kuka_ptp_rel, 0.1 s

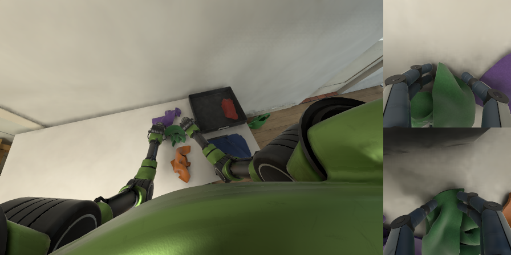R joints -20 3 78 -20 -44 -149, 517 -91 24, 0 0 -100, -100 3 0, 36, tips 0 -27 145, 12 26 147, -12 26 147. L joints -18 4 76 -15 -42 -157, 527 95 21, -1 0 -100, 100 -4 -1, 54, tips 0 36 146, 12 -35 147, -12 -35 147. Torso joints 771. Base. Camera 93 -16 955, 42 -12 -90, -26 -97 0

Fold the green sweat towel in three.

R: PTP_REL {A1 0.05, A2 0.03, A3 -0.25, A4 -0.04, A5 0.22, A6 0.04}
L: PTP_REL {A1 0.01, A2 0.04, A3 -0.22, A4 -0.04, A5 0.17, A6 0.06}
L: GRIP(54.8)
